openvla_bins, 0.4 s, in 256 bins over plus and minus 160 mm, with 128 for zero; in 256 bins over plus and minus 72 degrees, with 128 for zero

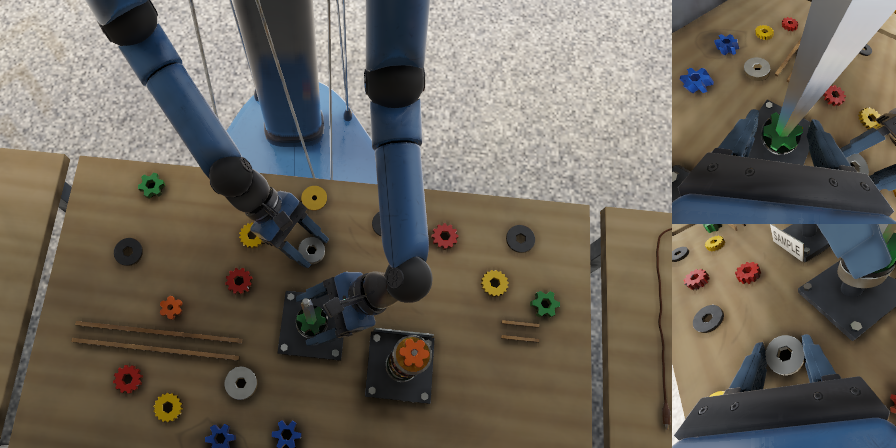R -48 49 1244, 62 60 51, -57 79 -24, 50. L -45 169 1142, -71 37 59, -24 -93 29, 69. Base. Camera 1220, -1 -30 -95

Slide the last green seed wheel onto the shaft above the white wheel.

128 125 118 128 128 128 109 135 125 122 128 128 128 188 128 128 128
